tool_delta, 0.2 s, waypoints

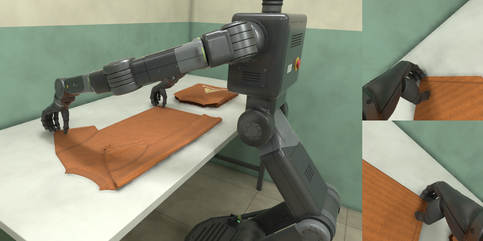R -102 459 1371, 0 100 0, -83 0 55, 39, tips 15 20 124, 21 74 125, 4 74 125, -12 75 122, -27 77 109. L -472 460 1028, 0 100 0, 83 0 -56, 39, tips 15 -20 124, 21 -74 125, 4 -74 125, -12 -75 122, -28 -77 109. Base. Camera 481, 1 37 93, 100 -3 0

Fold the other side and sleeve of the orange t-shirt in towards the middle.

R500500507500500500501t500499500i500500500r500500500l500500500 L500500507500500500501t500501500i500500500m500500500r500500500l500500500 B500500500
